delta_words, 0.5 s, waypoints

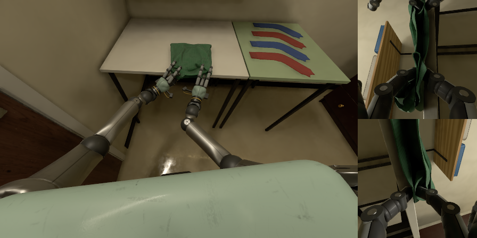R 150 506 595, 32 -23 92, -2 -97 -24, 0, tips 0 -15 146, 23 97 134, 0 3 147, -23 93 137. L -4 503 606, 78 -16 61, 1 97 24, 0, tips 0 14 144, 23 -90 139, 0 -4 148, -23 -90 139. Base. Head -6 59. Camera 1259, 0 86 52, 100 0 0

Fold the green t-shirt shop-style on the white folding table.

R near 15 tipnear 2 open 1t500535478i500493506m500453458r500496502 L left 1 up 1 near 11 tipnear 2t500468481i500509505m500547458r500511506 B500500500
